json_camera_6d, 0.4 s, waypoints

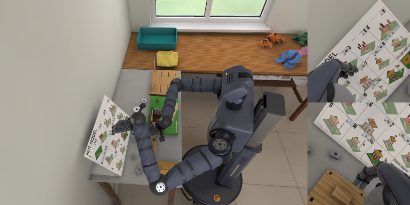R -29 242 1257, 4 63 77, -100 -2 6, 37, tips 15 21 124, 24 73 125, 6 73 125, -10 40 66, -22 39 59. L -159 168 1096, 4 64 77, 94 23 -24, 96, tips 15 12 123, 21 -106 124, 4 -106 125, -13 -107 122, -28 -104 102. Base. Camera 1187, -4 -64 -77
{"right": {"position": [-0.029, 0.242, 1.257], "rotation": [-0.053, 0.773, -0.632, -0.998, -0.016, 0.064], "gripper": 0.037, "thumb": [0.015, 0.021, 0.124], "index": [0.024, 0.073, 0.125], "middle": [0.006, 0.073, 0.125], "ring": [-0.010, 0.040, 0.066], "little": [-0.022, 0.039, 0.059]}, "left": {"position": [-0.159, 0.168, 1.096], "rotation": [0.333, -0.733, 0.593, 0.942, 0.234, -0.240], "gripper": 0.096, "thumb": [0.015, 0.012, 0.123], "index": [0.021, -0.106, 0.124], "middle": [0.004, -0.106, 0.125], "ring": [-0.013, -0.107, 0.122], "little": [-0.028, -0.104, 0.102]}, "base": [0.000, 0.000, 0.000]}

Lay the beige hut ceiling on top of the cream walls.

{"right": {"position": [-0.032, 0.273, 1.277], "rotation": [-0.061, 0.768, -0.637, -0.997, -0.024, 0.067], "gripper": 0.037, "thumb": [0.015, 0.021, 0.124], "index": [0.024, 0.072, 0.125], "middle": [0.006, 0.073, 0.125], "ring": [-0.010, 0.040, 0.066], "little": [-0.021, 0.039, 0.059]}, "left": {"position": [-0.159, 0.168, 1.096], "rotation": [0.333, -0.733, 0.593, 0.942, 0.234, -0.240], "gripper": 0.096, "thumb": [0.015, 0.012, 0.123], "index": [0.021, -0.106, 0.124], "middle": [0.004, -0.106, 0.125], "ring": [-0.013, -0.107, 0.122], "little": [-0.028, -0.104, 0.102]}, "base": [0.000, 0.000, 0.000]}
